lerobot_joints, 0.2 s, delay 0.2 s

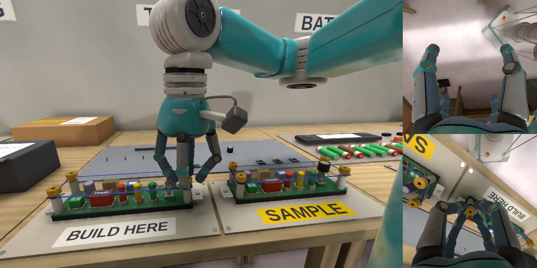R joints 59 61 -54 135 83 -97 41, 326 -224 914, 1 0 -100, 75 66 0, 24, tips 0 -19 123, 19 0 123, 0 19 123, -19 0 123. L joints 87 103 -51 119 -59 108 -46, 311 398 1147, 0 0 -100, 0 -100 0, 126, tips 0 73 123, 73 0 123, 0 -73 123, -73 0 123. Torso joints 420. Base. Head -46 17. Camera 142 -67 1058, 67 -69 -29, -72 -70 0
{"right_j1.pos": 59.0, "right_j2.pos": 61.4, "right_j3.pos": -53.6, "right_j4.pos": 134.7, "right_j5.pos": 83.3, "right_j6.pos": -97.3, "right_j7.pos": 41.3, "right_grip.pos": 19, "right_thumb_x.pos": 0.0, "right_thumb_y.pos": -19.0, "right_thumb_z.pos": 122.8, "right_index_x.pos": 18.7, "right_index_y.pos": 0.0, "right_index_z.pos": 123.2, "right_middle_x.pos": 0.0, "right_middle_y.pos": 18.8, "right_middle_z.pos": 123.3, "right_ring_x.pos": -18.8, "right_ring_y.pos": 0.0, "right_ring_z.pos": 123.3, "left_j1.pos": 86.6, "left_j2.pos": 102.6, "left_j3.pos": -51.3, "left_j4.pos": 118.8, "left_j5.pos": -58.6, "left_j6.pos": 107.8, "left_j7.pos": -46.0, "left_grip.pos": 100, "left_thumb_x.pos": 0.0, "left_thumb_y.pos": 72.7, "left_thumb_z.pos": 123.1, "left_index_x.pos": 72.8, "left_index_y.pos": 0.0, "left_index_z.pos": 123.1, "left_middle_x.pos": 0.0, "left_middle_y.pos": -72.8, "left_middle_z.pos": 123.1, "left_ring_x.pos": -72.8, "left_ring_y.pos": 0.0, "left_ring_z.pos": 123.1, "t1.pos": 419.6, "forward.pos": 0.0, "left.pos": 0.0, "turn_left.pos": 0.0, "pan.pos": -45.8, "tilt.pos": 17.0}

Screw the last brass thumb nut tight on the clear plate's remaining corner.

{"right_j1.pos": 60.8, "right_j2.pos": 62.0, "right_j3.pos": -55.8, "right_j4.pos": 134.5, "right_j5.pos": 83.8, "right_j6.pos": -95.8, "right_j7.pos": -13.6, "right_grip.pos": 19, "right_thumb_x.pos": 0.0, "right_thumb_y.pos": -19.1, "right_thumb_z.pos": 122.7, "right_index_x.pos": 18.5, "right_index_y.pos": 0.0, "right_index_z.pos": 123.4, "right_middle_x.pos": 0.0, "right_middle_y.pos": 18.8, "right_middle_z.pos": 123.3, "right_ring_x.pos": -19.1, "right_ring_y.pos": 0.0, "right_ring_z.pos": 123.4, "left_j1.pos": 86.5, "left_j2.pos": 102.6, "left_j3.pos": -51.3, "left_j4.pos": 118.8, "left_j5.pos": -58.6, "left_j6.pos": 107.8, "left_j7.pos": -46.1, "left_grip.pos": 100, "left_thumb_x.pos": 0.0, "left_thumb_y.pos": 72.7, "left_thumb_z.pos": 123.1, "left_index_x.pos": 72.8, "left_index_y.pos": 0.0, "left_index_z.pos": 123.1, "left_middle_x.pos": 0.0, "left_middle_y.pos": -72.8, "left_middle_z.pos": 123.1, "left_ring_x.pos": -72.8, "left_ring_y.pos": 0.0, "left_ring_z.pos": 123.1, "t1.pos": 419.6, "forward.pos": 0.0, "left.pos": 0.0, "turn_left.pos": 0.0, "pan.pos": -45.7, "tilt.pos": 17.0}
